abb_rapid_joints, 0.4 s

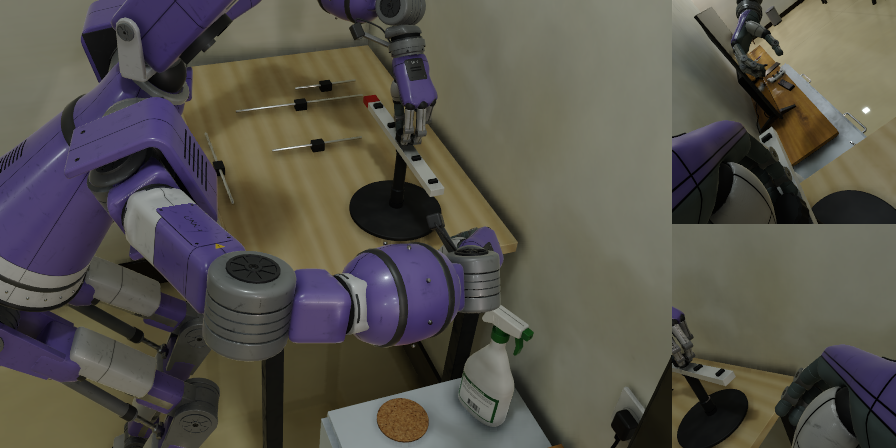R joints -30 114 56 91 158 -51 -17, 531 -206 193, -34 66 -67, 89 46 0, 39, tips 15 20 125, 21 74 126, 4 74 125, -12 75 122. L joints 139 51 -98 98 119 -60 -36, 534 121 184, 1 0 -100, -21 98 0, 23, tips 16 -27 124, 24 -65 125, 7 -65 125, -10 -43 56. Torso joints 273. Base. Camera 227 -1075 997, 12 75 -65, 99 -12 5
T_ROB_R: MoveAbsJ [-30.0,114.3,55.7,90.9,157.6,-50.7,-17.1], vmax, fine, tool0;
T_ROB_R: g_MoveTo 39.4;
T_ROB_R: Set_thumb [14.8,19.7,124.6];
T_ROB_R: Set_index [21.2,74.3,125.7];
T_ROB_R: Set_middle [4.1,74.0,125.1];
T_ROB_R: Set_ring [-12.4,74.8,121.8];
T_ROB_L: MoveAbsJ [139.4,50.7,-98.2,98.1,119.2,-59.9,-36.5], vmax, fine, tool0;
T_ROB_L: g_MoveTo 23.4;
T_ROB_L: Set_thumb [16.4,-26.9,124.0];
T_ROB_L: Set_index [23.8,-65.2,125.3];
T_ROB_L: Set_middle [6.7,-65.4,125.1];
T_ROB_L: Set_ring [-9.8,-42.5,56.3];
Set_torso [273.2];
Set_base [0.0,0.0,0.0];

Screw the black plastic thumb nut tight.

T_ROB_R: MoveAbsJ [-30.3,114.4,55.8,90.8,157.7,-50.7,-17.3], vmax, fine, tool0;
T_ROB_R: g_MoveTo 39.5;
T_ROB_R: Set_thumb [14.9,19.6,125.0];
T_ROB_R: Set_index [20.6,73.8,125.8];
T_ROB_R: Set_middle [4.1,74.2,125.1];
T_ROB_R: Set_ring [-12.4,74.5,121.7];
T_ROB_L: MoveAbsJ [132.6,34.1,-90.8,71.3,131.3,-94.5,-88.3], vmax, fine, tool0;
T_ROB_L: g_MoveTo 8.1;
T_ROB_L: Set_thumb [13.5,-49.3,117.1];
T_ROB_L: Set_index [21.9,-53.4,122.0];
T_ROB_L: Set_middle [6.3,-54.1,120.8];
T_ROB_L: Set_ring [-9.8,-42.2,56.6];
Set_torso [274.1];
Set_base [0.1,-0.1,0.0];
